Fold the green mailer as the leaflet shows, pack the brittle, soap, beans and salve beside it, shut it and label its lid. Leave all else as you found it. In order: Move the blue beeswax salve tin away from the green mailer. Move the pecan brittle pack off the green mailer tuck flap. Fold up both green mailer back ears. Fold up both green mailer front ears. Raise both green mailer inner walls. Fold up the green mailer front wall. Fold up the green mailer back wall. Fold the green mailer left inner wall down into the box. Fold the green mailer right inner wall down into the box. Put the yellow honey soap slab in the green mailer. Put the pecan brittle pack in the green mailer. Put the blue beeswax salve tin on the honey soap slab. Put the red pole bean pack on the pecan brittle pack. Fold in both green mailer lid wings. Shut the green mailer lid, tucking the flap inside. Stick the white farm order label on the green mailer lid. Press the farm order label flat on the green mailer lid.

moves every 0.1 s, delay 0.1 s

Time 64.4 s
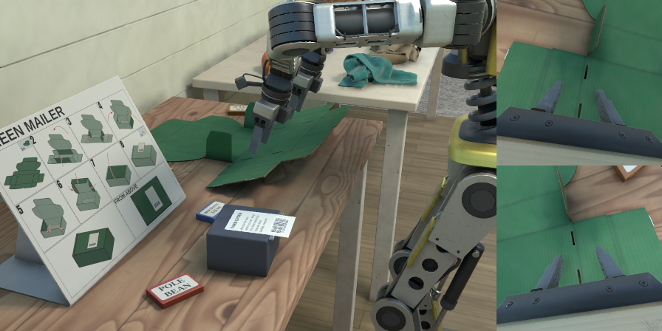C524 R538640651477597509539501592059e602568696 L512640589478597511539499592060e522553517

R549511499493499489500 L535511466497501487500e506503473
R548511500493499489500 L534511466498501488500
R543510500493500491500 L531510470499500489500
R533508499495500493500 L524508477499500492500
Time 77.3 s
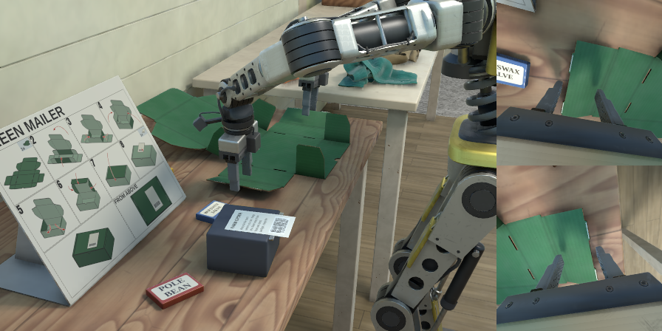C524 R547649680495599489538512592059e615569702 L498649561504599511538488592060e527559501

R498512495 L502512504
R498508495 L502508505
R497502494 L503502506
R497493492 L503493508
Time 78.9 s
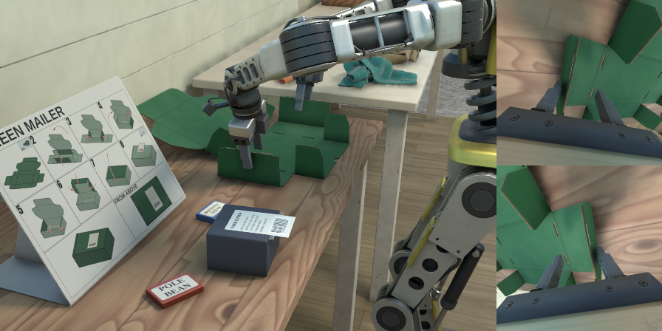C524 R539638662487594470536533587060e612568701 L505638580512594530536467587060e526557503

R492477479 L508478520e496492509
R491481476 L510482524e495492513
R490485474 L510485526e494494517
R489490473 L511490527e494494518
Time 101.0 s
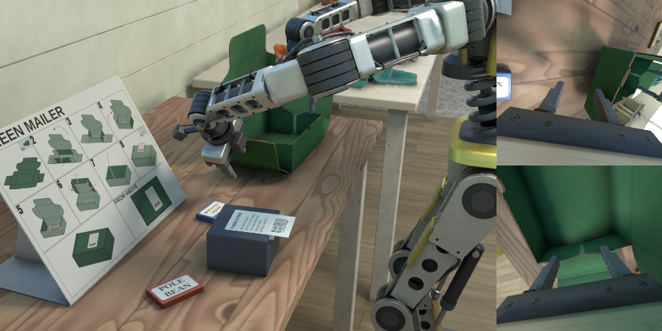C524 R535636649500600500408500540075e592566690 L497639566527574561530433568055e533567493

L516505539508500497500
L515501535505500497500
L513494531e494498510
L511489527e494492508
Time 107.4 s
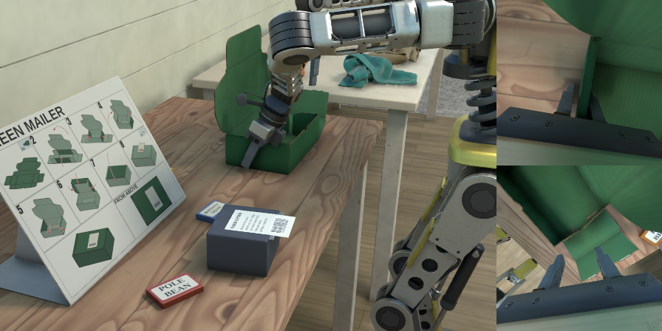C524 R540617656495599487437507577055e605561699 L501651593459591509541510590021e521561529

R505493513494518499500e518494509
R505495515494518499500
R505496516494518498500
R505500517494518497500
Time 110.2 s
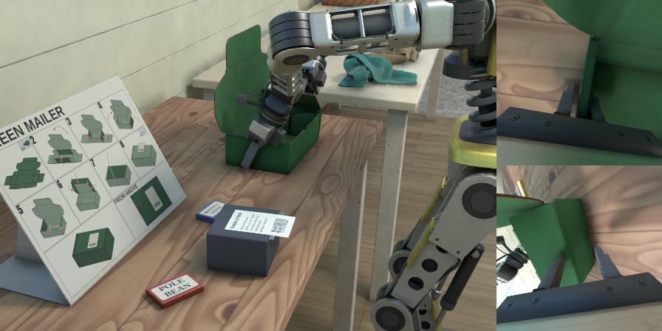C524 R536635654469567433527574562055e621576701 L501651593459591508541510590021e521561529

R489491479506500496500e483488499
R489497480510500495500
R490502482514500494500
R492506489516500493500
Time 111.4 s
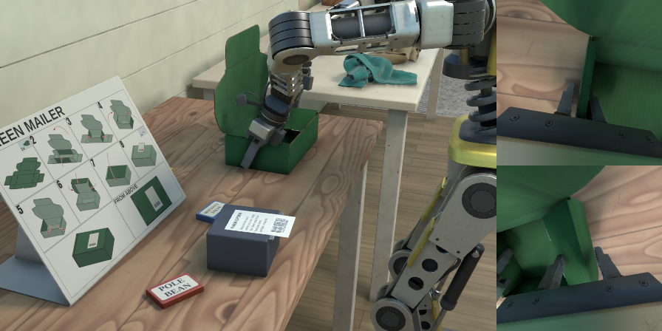C524 R529641645482598490539516590055e593564691 L501651592459591508541511591020e521561529

R492512504518503508500
R494513507516503509500
R495513508513502510500
R497512509509501510500
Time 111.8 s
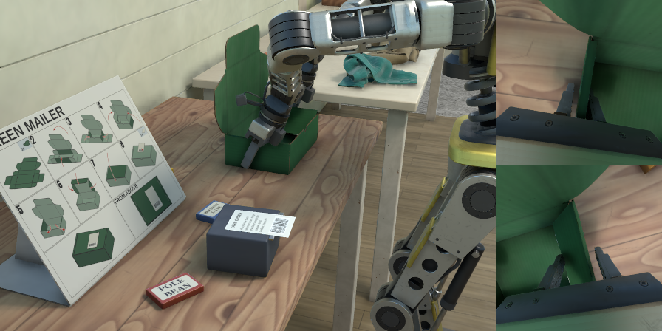C524 R527646647468594513541501591055e589566688 L501651592459591508541511591020e521561529

R498510507505500508500
R498507505502500505500
hold
hold
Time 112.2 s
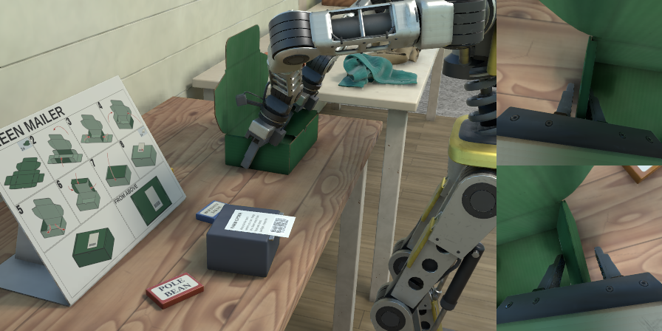C524 R526648649460590517541501591055e591568689 L501651592459591508541511591020e521561529

hold
R493504505501498499460
R488504507501495499460
R489504507501496499460
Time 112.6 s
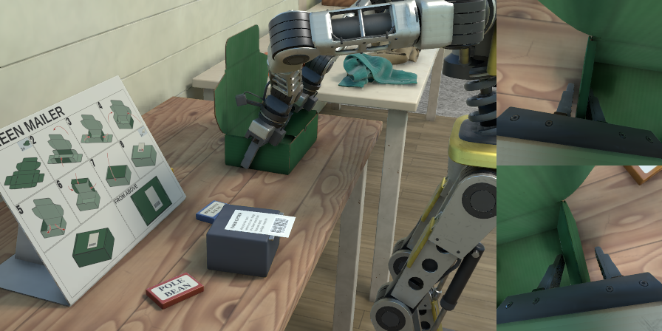C524 R524649649460590515537501593026e590568688 L501651593459591508541510591021e521561529

R494501507501499499481
hold
R497500505501501500500
R497500502
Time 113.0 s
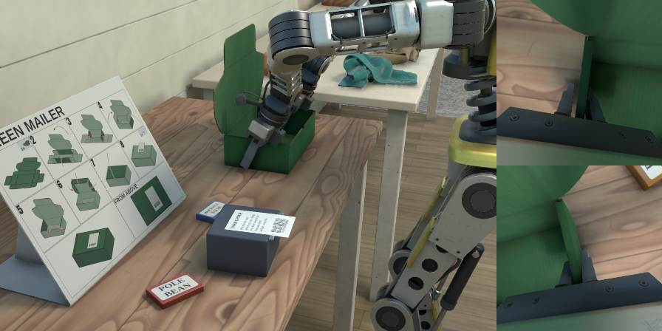C524 R524649650461591515536500593009e590568688 L501651592459591508541511591020e521560529

hold
R497500502500501501497
R497500502500501501497
R497499502500502501497
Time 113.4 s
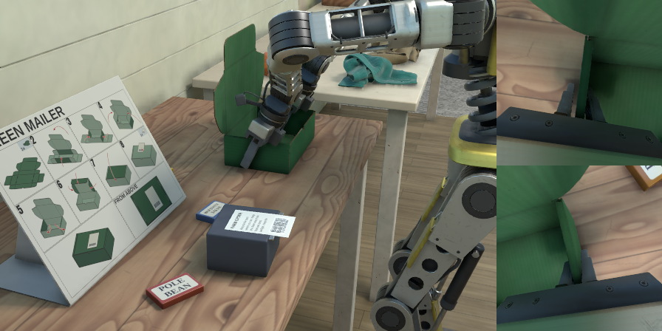C524 R524649650461591515535500593009e590568688 L501651592459591508541511591020e521560529

hold
hold
R498502506501502501511
R500504509502502500500
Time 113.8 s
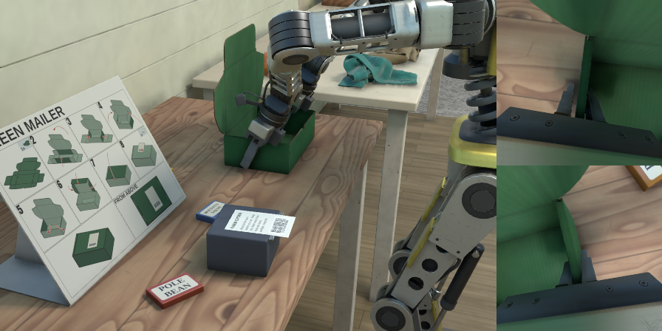C524 R524649650461591516536499593011e590568688 L501651592459591508541511591020e521560529

R500508510e500501500
R499512506502501500500
R500516506503501499500
R501519507503501498500
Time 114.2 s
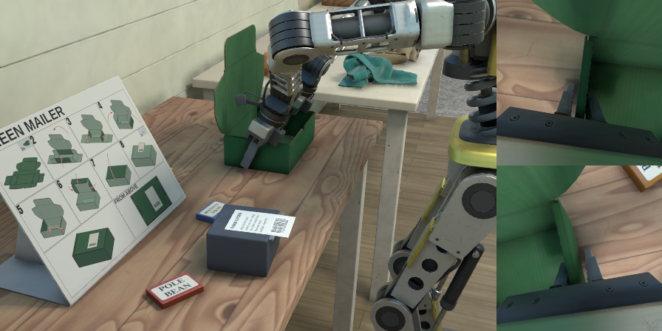C524 R524651652460590518536498593020e590568688 L501651592459591507541511591020e521561529

R502519509505501497500
R503518512507501496500
R503519513508502496500
R504520514507502496500
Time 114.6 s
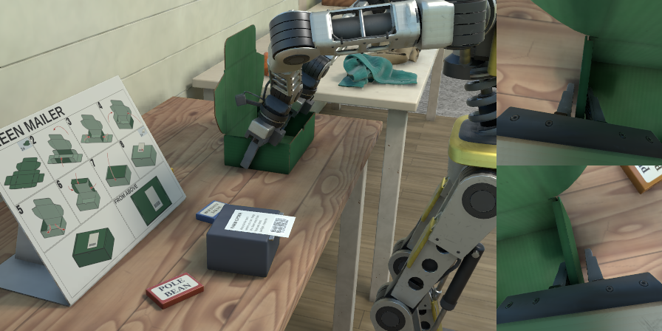C524 R524651652461590521535493593022e589568687 L501651592459591507541511591020e521561530

hold
R504520514506503497500
hold
hold
R500513511503503498540 L498511494502498502540
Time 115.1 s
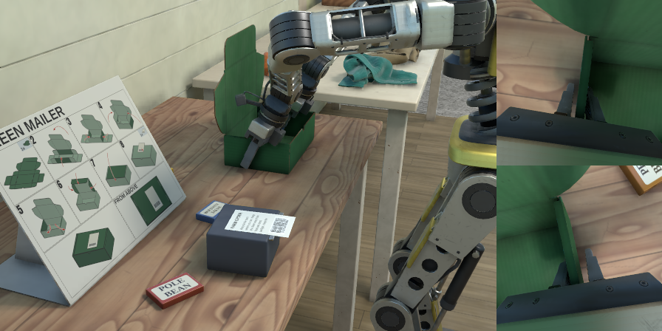C524 R524651652462590522534492594022e589568687 L501651592459591507541511591020e521561530

R497505508500502499540 L498503496504496500540
R493496503498500501535 L498493499506496500534
R492485499496498503500e503490505 L498482501508496500500
R493472496495498503500e504483507 L499467503507497500500
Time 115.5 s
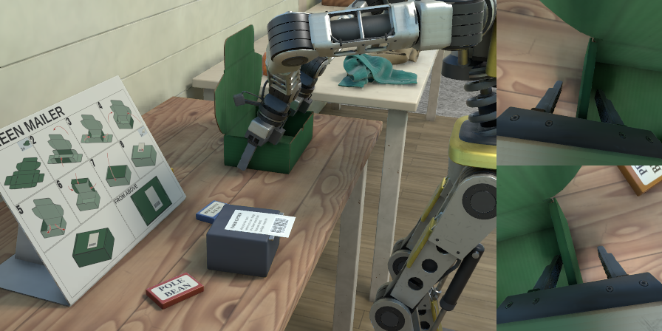C524 R523650653463591519535495594075e590567688 L500649592460591510536505593062e521559525

R496463497497499502500e506480509 L499458500504498500500
R498457500498499501500e506476509 L497453496502500501500
R501454505500498501500 L494452490501501502500
R504458516500494502500 L489455480502503505500e508474466
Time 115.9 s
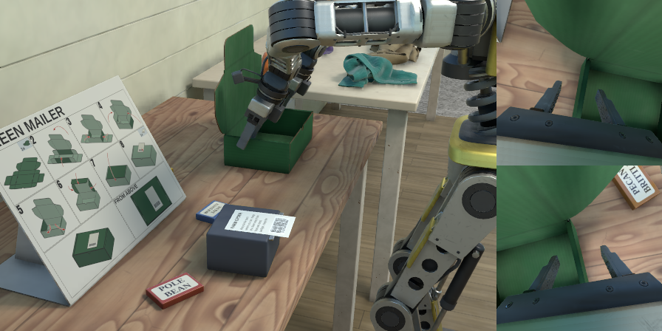C524 R521633653460590514533500594075e593557692 L499631591460590515534500594062e522549517

R506469528501490503500 L483463470504505509500e513480456
R509487539501490504500 L478477463505507512500
R510503545501491503500 L476490459506509513500
R507512549500493503500 L472502459506509513500
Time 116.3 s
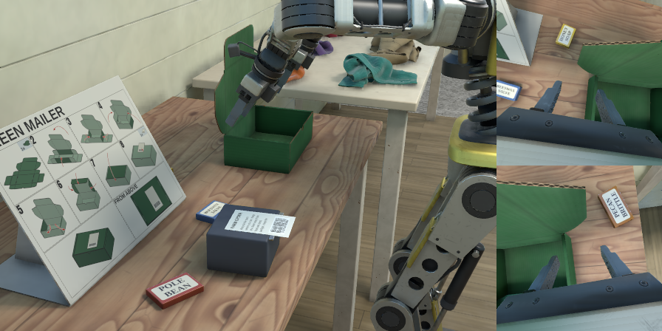C524 R524623666454588510521500598075e608552701 L492617578449583524542499591062e530545496

R500512549500494503500 L468506463506507512500
R490509547501494502500 L460501477504505509500e511505484
R479505544501493502500e500500500 L453495492502503505500e498496503
R468504538500494503500e485501495 L451500509501502503500e485496522
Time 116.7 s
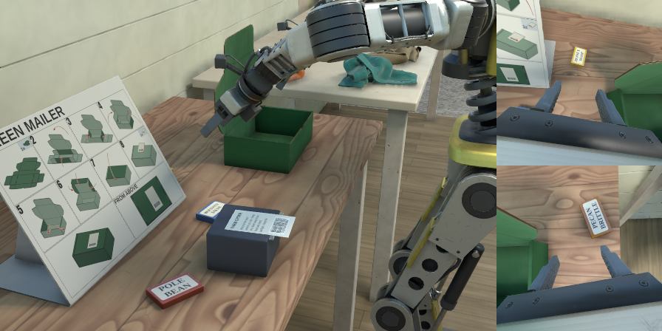C524 R523627686450586506511500599075e614554703 L477617566440572535551500586062e535547487

R461505530500494503500 L454512520e478501536
R457512520501494502500 L458522526e476509544
R458518513501494502500 L462527528e478515547
R467519507501495502500 L465530529
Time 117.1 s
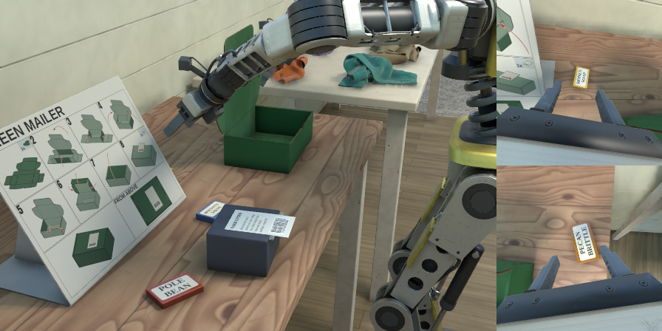C524 R506630698447585501503500600075e601559697 L457623574440571536552500586062e526550504

R478517503 L468531529
R489510500 L476526524e492524541
R496503499 L484519517
L492510508
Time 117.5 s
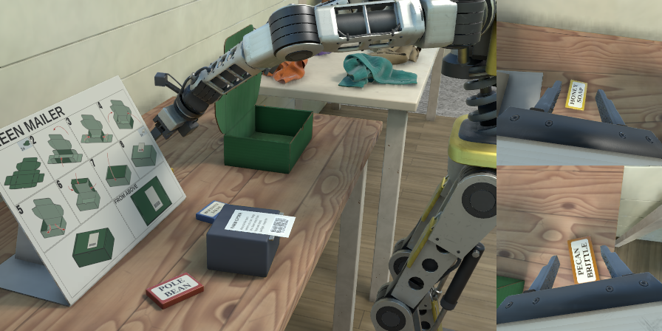C524 R498636699446584500499500600075e595564693 L445634584440571536552500586062e522559521

R500500500500499500500
hold
L500501501
hold
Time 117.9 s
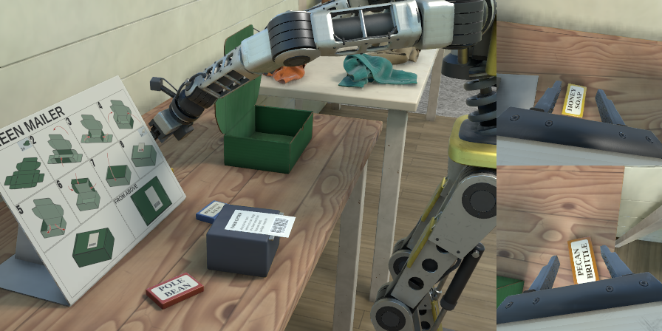C524 R498636699445584499498500600075e595564693 L444635586440571536552500586062e522559523

hold
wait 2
R501500499
hold
hold
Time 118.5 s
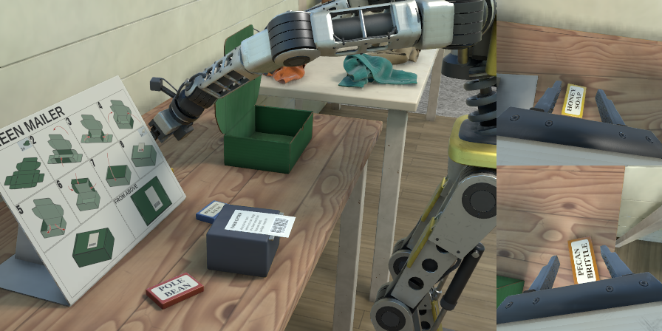C524 R498636699446584499498500600075e595564693 L444635586440571536551500586062e522559523

hold
R501509501500501500500 L501508500
R502517501 L501517499
R503524501500501500500 L501524499
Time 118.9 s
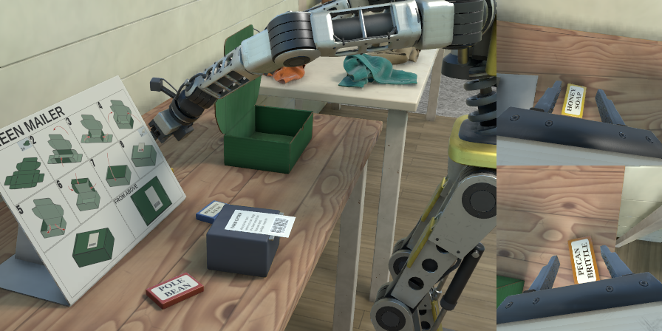C524 R499638699446584500499500600075e595566692 L444638586440571536551500586062e522562524

R502525501 L500525500
R502523501500501500500 L500523500
R501519501 L500518500
R500515500 L499514500
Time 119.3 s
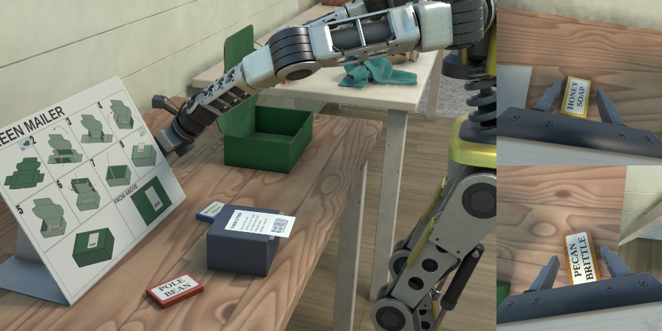C524 R499648700445584500500500600075e594572690 L444648586440571536551500586062e523569527

R501513500 L500512501
R500508500 L500508500
hold
hold
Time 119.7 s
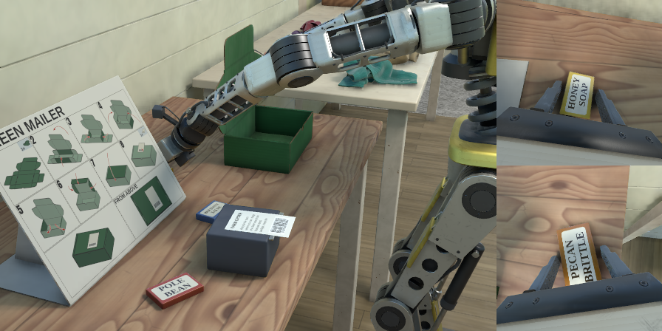C524 R499652700445584500500500600075e593574688 L444652586440571536551500586062e524571529

hold
R500500500500500500485 L500500500500500500484
hold
hold
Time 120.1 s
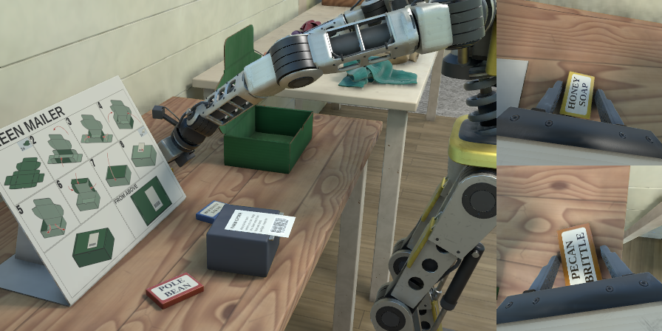C524 R499652700445584500500500600061e593574688 L444652586440571536551500586048e524571529

L500500500500500500497
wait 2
L501489499
L503478497
L513469487500499500500
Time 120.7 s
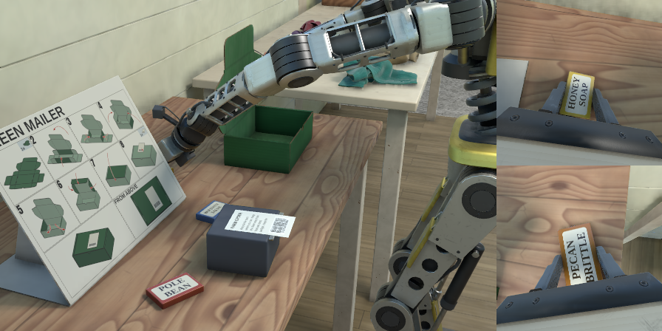C524 R499652700445584500500500600061e593574688 L444649586440571536552500586048e523568526

L525466477500499500500
L531464471501498501500
L535466471501498500500
L538469473500498500500
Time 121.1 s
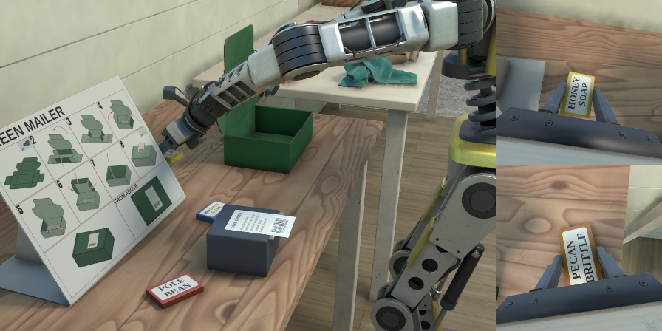C524 R499652700445584500500500600061e593574688 L455635576438570535549500587048e527560502

L541471475500498500500e520485457
L545476479500497500500e521487462
L549481484500497499500
L552488494500497499500
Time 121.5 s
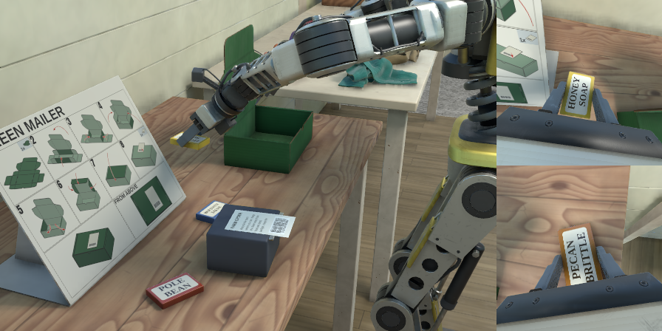C524 R499652700445584500500500600061e593574688 L473623566437570533546500589048e535555486

L553492504500496500500
L552495516499496500500
L547494526500496499500e486503518
L540492536500497499500e477502533
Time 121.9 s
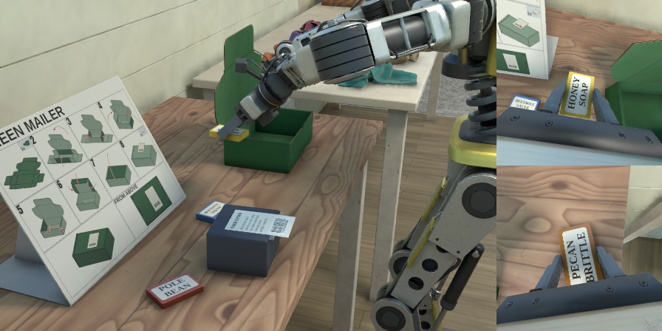C524 R499652699445584500500500600061e593574688 L495619569435570529541500591048e535557487

L533490542500496500500e472503548
L524493548500496500500
L516498552500496500500
L509507552500497499500
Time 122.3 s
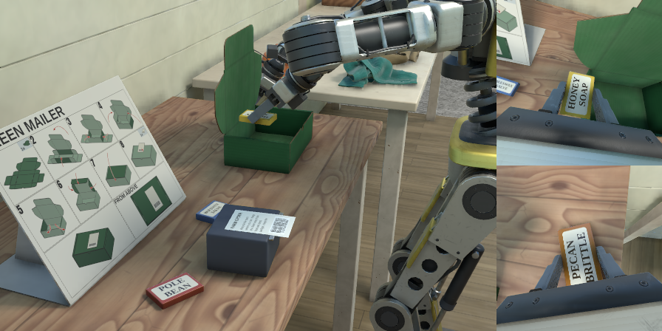C524 R499652700445584500500500600061e594574689 L507616588434570526536500593048e524560509

L504517550500497499500e492515561
L500526543500497500500e497516550
R500500500 L497532534
L493537520
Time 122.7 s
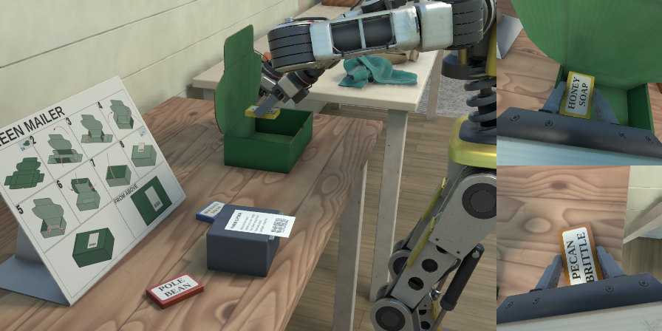C524 R499652700445584500500500600061e593574689 L509624607433571522531500595048e522567531

L490539509500500500500
L488540503e506519508
L489539502e506517508
L492532502e505514505
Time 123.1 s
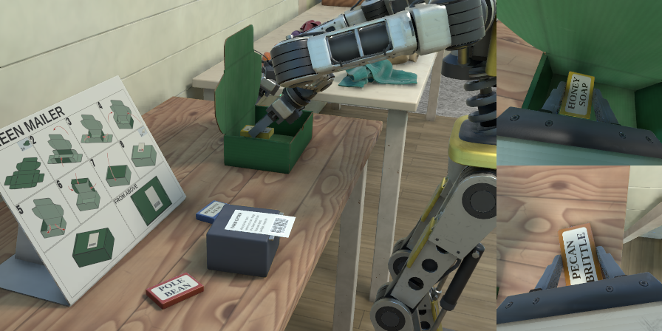C524 R499652700445584500500500600061e593574688 L504640612433571522531500595048e525575536

L495524501e504511503
L497516500
L499512499
L500506500
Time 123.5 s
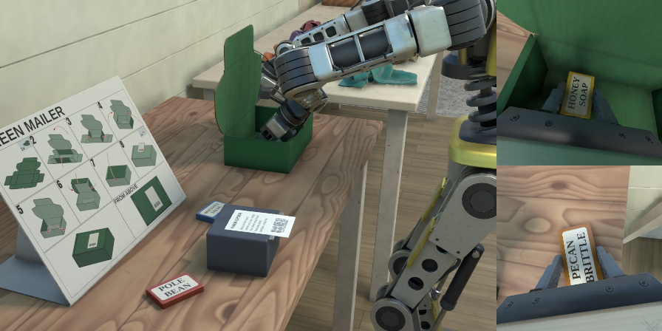C524 R499652700445584500500500600061e593574689 L502650612433571522531500595048e527579537

hold
hold
hold
R501489500 L500501500500500500507
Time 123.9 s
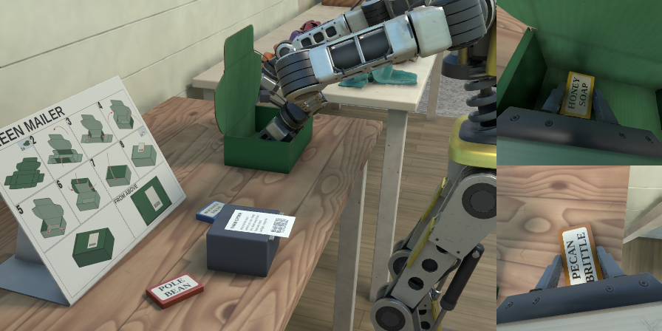C524 R499652700445584500500500600061e593574689 L502651612433571522531500595048e527580537

R504477499e507479512 L500499500
R515465497500502500500e517466522 L500492500
R529461494500504500500e530462528 L501483499
R538462492500505500500 L504473498
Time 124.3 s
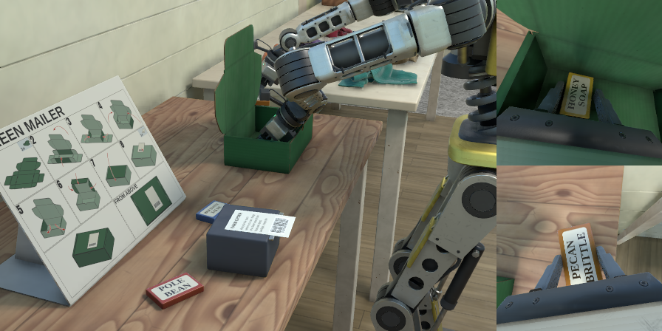C524 R506639698445584502503499600061e601562697 L503648612433571522531500595055e526578536

R542466489500505500500 L508465497
R545472485500506500500 L511458496e493479493
R546479479500507500500 L512454495e492474492
R542486470500507500500 L510455489498501496500
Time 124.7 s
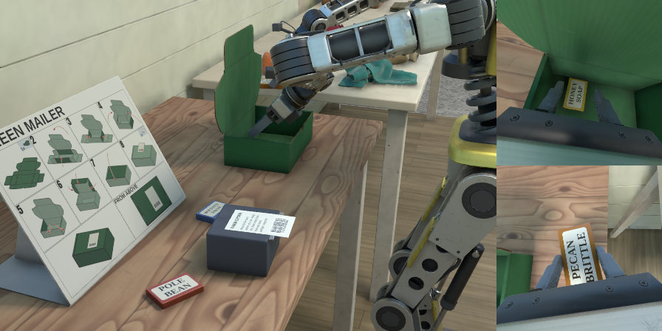C524 R524627692445584507512499599061e619553705 L507631611433571522531500595055e523569533

R535491462500506500500 L505461481497501493500
R525491454500506500500 L496477468496502491500
R515489449499506500500 L488494457496502490500
R505487447499505500500e473500494 L484503451496502490500e508488449
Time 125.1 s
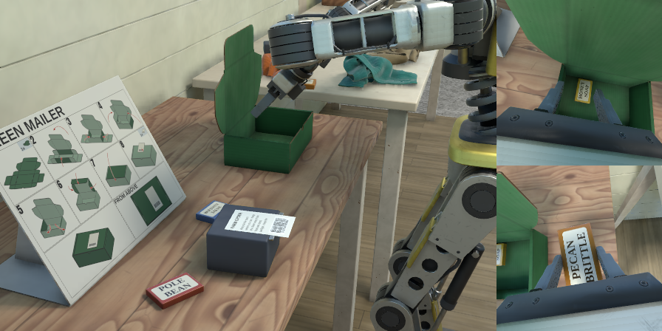C524 R536623673446583512521500598061e622554706 L506620598443580520534501594055e522561518

R498488447500504499500e462497489 L483504451496502491500e511488452
R490490448500503500500e453498483 L484504451496502491500e514487455
R483495448500503500500 L483504451496502491500
R477502451500503500500 L482503451496502490500
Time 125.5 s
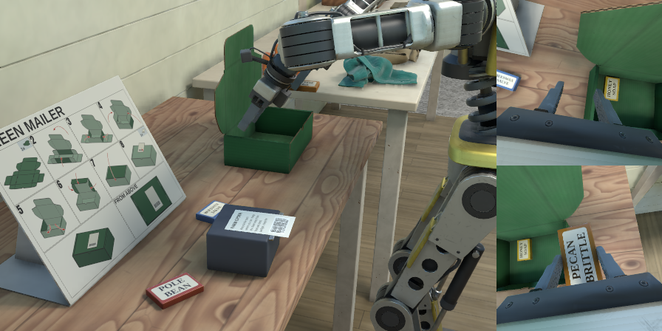C524 R532619651447583515526500597061e603554699 L499622577454587517537502593055e528556498

R474510454500503500500 L481503451495502488500
R473518461500503500500e458513466 L482505452494503487500
R476525469499503500500 L483508453494504486500
R485533483 L485513453493504485500
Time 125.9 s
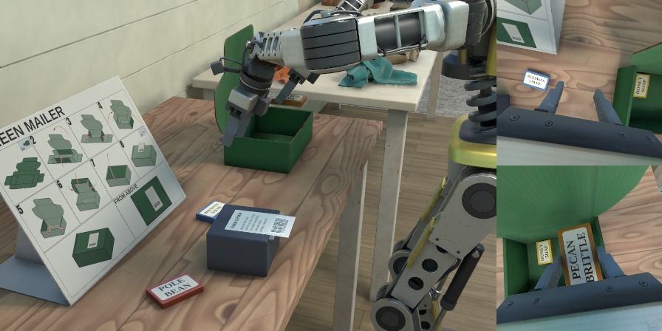C524 R521626634448584517531500595061e585560685 L491624557472595511541501591055e535554487

R494539495 L486518454493503485500
R498542502e499522493 L488523456494503486500
R499540502e499520492 L489525459494503487500
R499532501e499516493 L492522467495503490500
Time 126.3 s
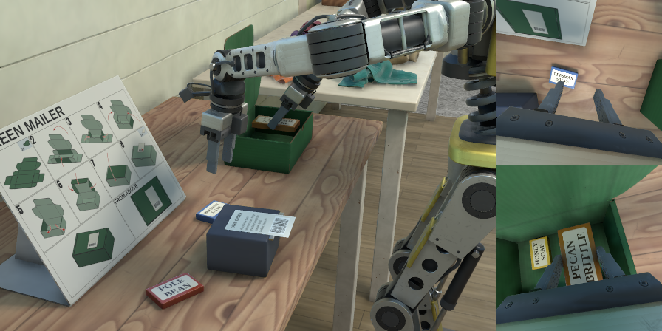C524 R519643633448584517531500595061e583569680 L485633538493600503545500589055e536556485

R500524501 L495516478497502493500
R501517500 L498508489498501496500
R500511500 L499502497
R500506500
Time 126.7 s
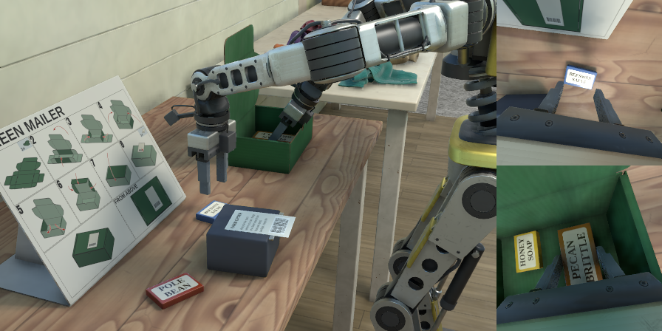C524 R519651633448584517531500595061e583574678 L484637532501600500547499588055e535557487

hold
hold
R500500500
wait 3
R500500500500500500507 L500508500500501500530
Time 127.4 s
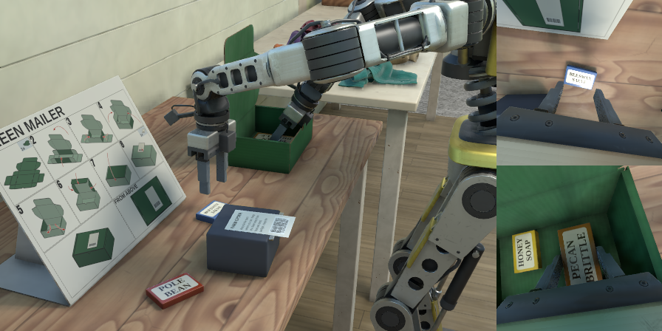C524 R519651633448584517531500595061e583574678 L484637532500600500547500588055e535557487

R500499500 L500517500
R500492500 L500524501500501500500
R500482501 L500525501
R501470500 L500522501500501500500
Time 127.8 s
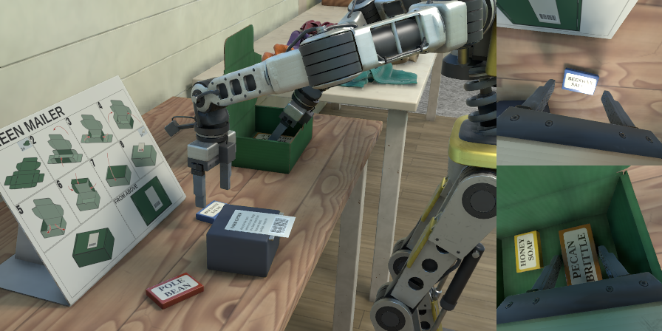C524 R519648633448583517531500595068e583572679 L484646532500600500548500588085e534561489

R502461499e500476509 L500518500
R502453501500498499500 L500515501
R503451504499496498500 L501513500
R505462510498491496500 L500507500
